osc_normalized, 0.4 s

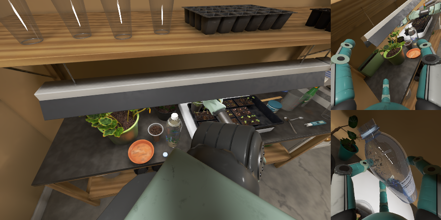R 328 -755 260, 76 -64 -12, -59 -76 28, 76, tips 0 -41 146, 49 32 146, -37 11 145. L 522 125 391, 0 -100 -7, -100 0 -5, 142, tips 0 82 147, 71 -41 147, -71 -41 147. Camera 70 -68 718, 40 -58 -71, -82 -57 0

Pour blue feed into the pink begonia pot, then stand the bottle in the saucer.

[-0.070, 0.076, 0.013, -0.005, -0.046, 0.027, 0.14, 0.000, 0.000, 0.000, 0.000, 0.000, 0.000, 0.000, 0.000, 0.000, 0.002, 0.002, -0.001, 0.000, 0.000, 0.000, -1.00, 0.000, 0.000, 0.000, 0.000, 0.000, 0.000, 0.000, 0.000, 0.000]
